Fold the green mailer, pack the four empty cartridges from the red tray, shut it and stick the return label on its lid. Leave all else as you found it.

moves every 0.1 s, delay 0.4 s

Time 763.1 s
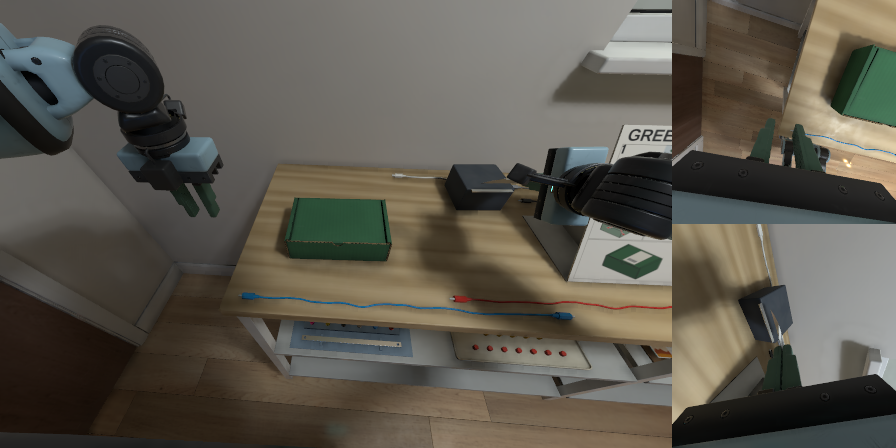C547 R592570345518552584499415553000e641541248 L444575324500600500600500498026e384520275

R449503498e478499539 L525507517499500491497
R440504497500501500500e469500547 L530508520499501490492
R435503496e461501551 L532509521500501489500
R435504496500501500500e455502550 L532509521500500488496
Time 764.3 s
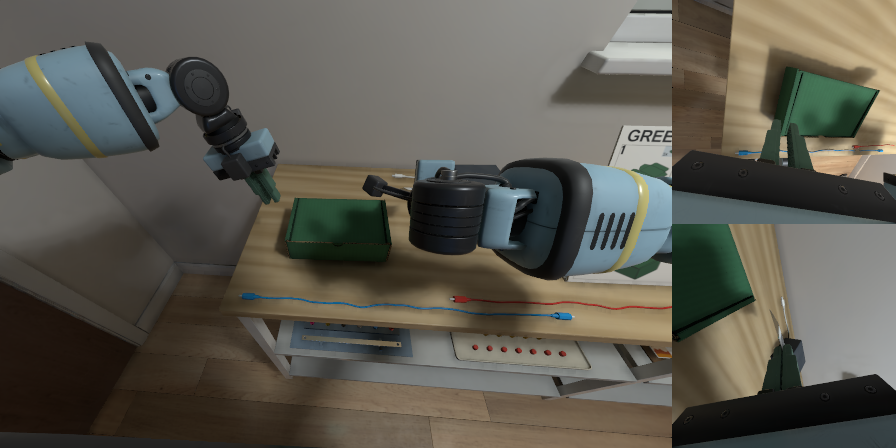C548 R534574340521552583501415553000e597544290 L473584343534594498594466497004e401531289

R478501498500500500500 L512502508
R493500499
hold
R500500500
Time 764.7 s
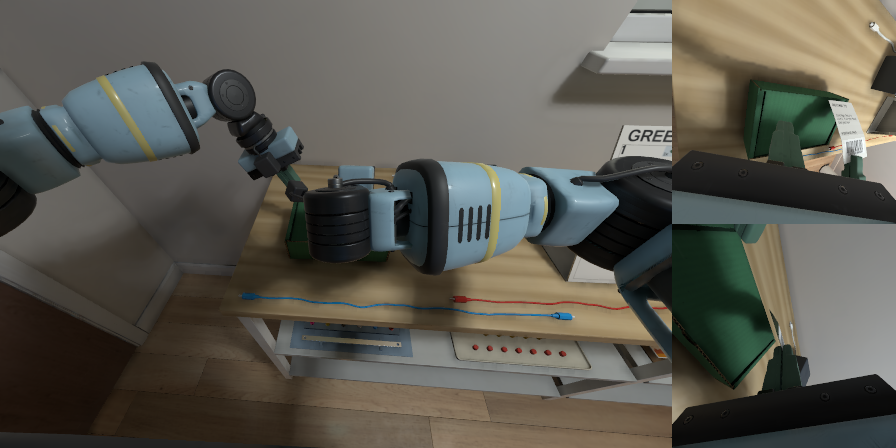C548 R512575338522552582502415553000e578545296 L484587350546589498588453497000e408536293

hold
hold
R496501500500502500500e493496501
R492503500501504500500e487495501
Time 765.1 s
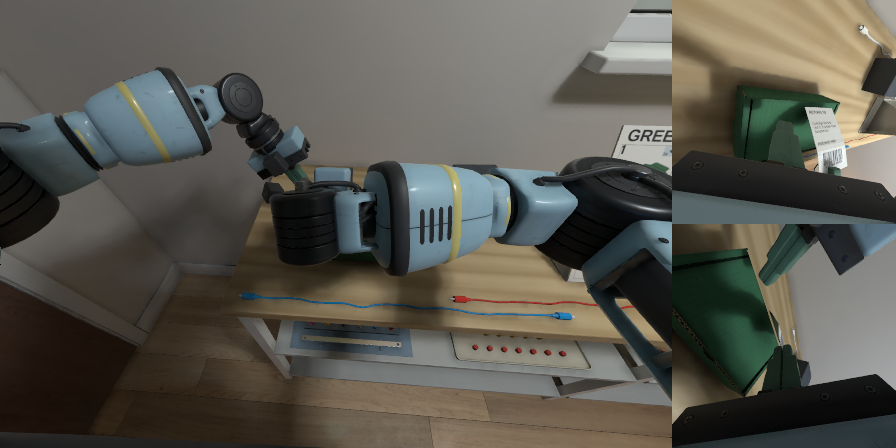C547 R506575337522552582502415553000e571545296 L487587352549587498587450497000e410538294

R493505499e489496500 L500500500500500499500
R498507499e496495500 L500500500
R500509497e499497500
R499510494e498498500 L502501500
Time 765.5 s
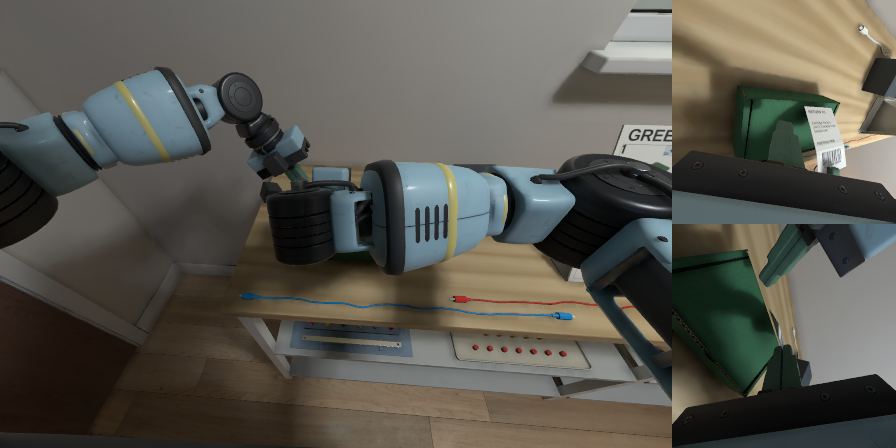C548 R504576337524552582503415553000e568544296 L487587352549587498587451497000e410538294

R499511491e496494500 L511503501500502500500
R499513490e497491501 L523507500500504500500
R500515492e496491501 L531508498
R499516493e493492500 L533509497
